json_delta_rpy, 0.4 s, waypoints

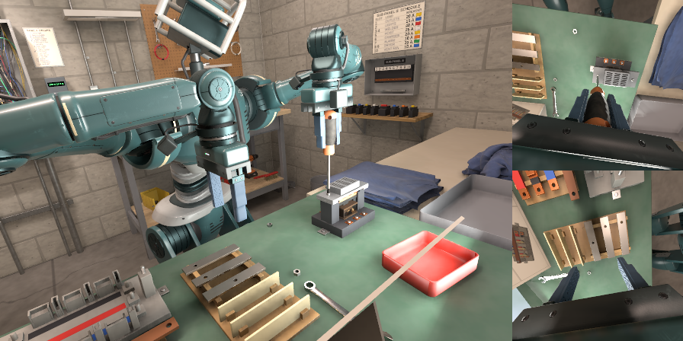R 308 -241 173, 0 0 -100, -95 32 0, 70. L 391 27 234, 1 -1 -100, 41 91 0, 33. Base. Camera 643 -582 401, -58 75 -33, 81 58 -10

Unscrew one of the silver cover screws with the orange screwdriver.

{"right": {"position": {"x": 0.6, "y": 0.2, "z": -0.2}}, "left": {"position": {"x": -1.0, "y": 0.6, "z": -5.0}, "rotation": {"roll": 0.0, "pitch": 0.8, "yaw": -10.3}, "grip": 0.00}}
